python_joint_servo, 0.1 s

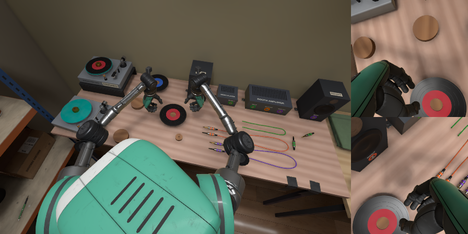R joints 71 34 -50 81 60 -108 128, 582 -189 151, 12 58 -81, 0 -81 -58, 24, tips 15 27 124, 21 67 126, 4 67 125, -12 67 122, -28 69 110. L joints 79 9 -60 69 59 -106 145, 577 -12 155, 13 -56 -82, 2 -82 57, 25, tips 15 -27 124, 21 -67 125, 4 -67 125, -13 -68 121, -28 -70 109. Torso joints 278. Base. Camera -12 -95 913, 55 -2 -84, -2 -100 1
right.servo_j([1.244, 0.602, -0.870, 1.413, 1.056, -1.876, 2.226])
right.gripper.move(0.024)
right.move_thumb(0.015, 0.027, 0.124)
right.move_index(0.021, 0.067, 0.126)
right.move_middle(0.004, 0.067, 0.125)
right.move_ring(-0.012, 0.067, 0.122)
right.move_little(-0.028, 0.069, 0.110)
left.servo_j([1.384, 0.163, -1.054, 1.197, 1.025, -1.857, 2.525])
left.gripper.move(0.025)
left.move_thumb(0.015, -0.027, 0.124)
left.move_index(0.021, -0.067, 0.125)
left.move_middle(0.004, -0.067, 0.125)
left.move_ring(-0.013, -0.068, 0.121)
left.move_little(-0.028, -0.070, 0.109)
torso.move(0.278)
base.move(0.000, 0.000, 0.000)

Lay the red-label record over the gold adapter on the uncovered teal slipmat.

right.servo_j([1.245, 0.601, -0.871, 1.411, 1.055, -1.878, 2.226])
right.move_middle(0.004, 0.068, 0.125)
left.servo_j([1.384, 0.164, -1.053, 1.198, 1.026, -1.856, 2.524])
base.move(0.001, 0.001, 0.001)
